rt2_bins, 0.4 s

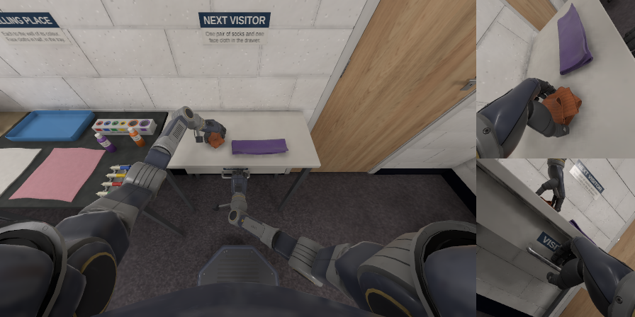R 513 13 698, 71 0 -71, 71 0 71, 25, tips 15 27 125, 21 67 125, 4 66 126, -12 68 121, -27 70 109. L 678 125 819, 16 6 -98, -42 91 -1, 77, tips 15 -3 125, 21 -93 126, 4 -96 126, -13 -97 122, -28 -94 107. Base. Head 0 55. Camera 106 1 1459, 57 0 -82, 0 -100 0

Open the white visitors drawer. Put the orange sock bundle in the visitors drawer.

0 128 128 128 128 128 128 231 128 134 128 128 121 128 128 121 128 128 122 128 128 122 128 128 128 128 128 128 128 136 128 116 128 128 139 128 128 141 128 128 141 128 128 142 128 128 128 128 128 128
